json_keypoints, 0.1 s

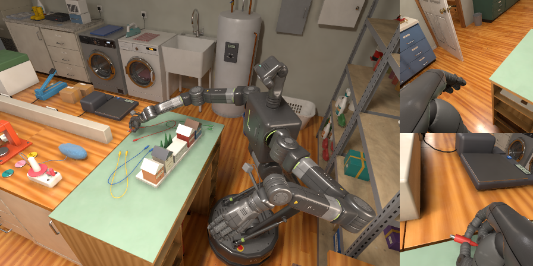R 739 -357 898, 42 21 -88, 44 -90 0, 1, tips 18 35 106, 19 56 107, 7 45 63, -10 43 56, -22 42 51. L 329 471 1132, 21 -35 -91, -86 -50 0, 96, tips 15 12 123, 21 -106 124, 4 -106 125, -13 -107 122, -28 -104 102. Base. Camera 488 897 1865, -12 -77 -63, -99 14 2
{"right": {"points": [688.1, -382.1, 1003.6, 734.4, -347.3, 898.0, 743.7, -365.9, 898.0], "thumb": [17.7, 34.8, 105.7], "index": [18.6, 55.9, 107.4], "middle": [6.7, 45.2, 63.2], "ring": [-10.0, 42.6, 56.2], "little": [-21.7, 41.6, 51.2]}, "left": {"points": [303.9, 513.4, 1241.7, 278.6, 441.9, 1132.1, 378.8, 500.4, 1132.2], "thumb": [15.1, 12.0, 123.1], "index": [21.1, -105.7, 124.2], "middle": [4.0, -106.2, 125.3], "ring": [-12.5, -106.9, 121.5], "little": [-28.1, -104.4, 102.2]}, "base": [0.0, 0.0, 0.000]}

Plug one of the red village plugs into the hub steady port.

{"right": {"points": [678.7, -386.1, 1030.3, 727.8, -349.9, 926.5, 736.7, -367.8, 926.4], "thumb": [18.6, 44.7, 101.7], "index": [20.6, 46.0, 102.4], "middle": [6.7, 45.2, 62.2], "ring": [-10.1, 43.2, 55.6], "little": [-21.1, 40.9, 51.8]}, "left": {"points": [303.8, 513.3, 1241.7, 278.6, 441.8, 1132.1, 378.7, 500.3, 1132.3]}}
